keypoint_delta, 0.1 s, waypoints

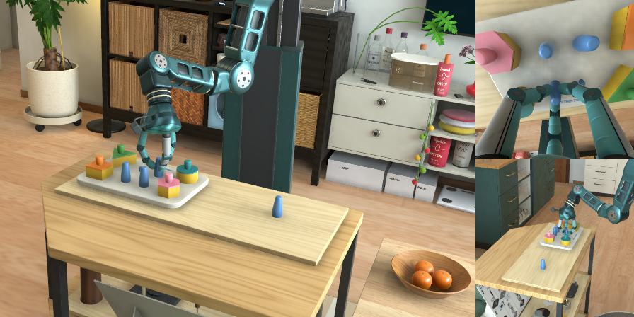R -158 587 1375, -2 100 0, -45 -1 89, 13, tips 0 -13 151, 14 8 152, -13 7 151. Base. Camera 647, 3 38 93, 100 -7 0

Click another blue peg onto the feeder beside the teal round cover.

R498498500511500487498500513t500529481i463479468m535481470 B500500500
